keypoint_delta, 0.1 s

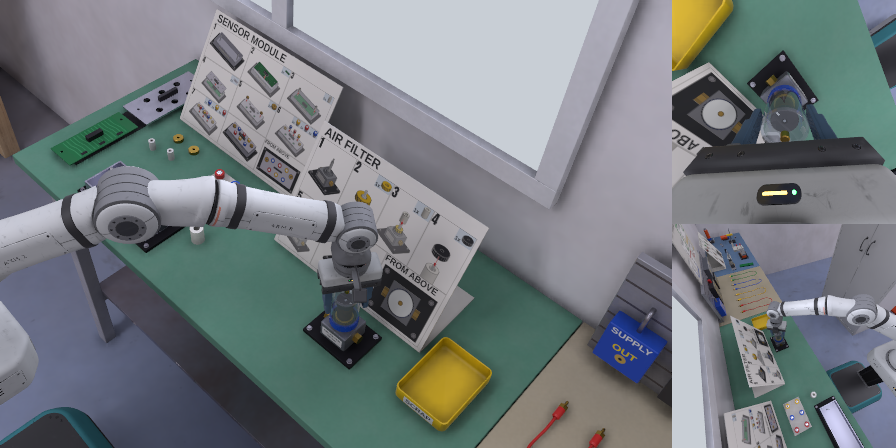R 80 1152 818, -1 100 0, -97 0 -23, 63. Camera 1266, 4 75 66, 100 -5 0

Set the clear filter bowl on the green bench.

R499500500501500500501500501
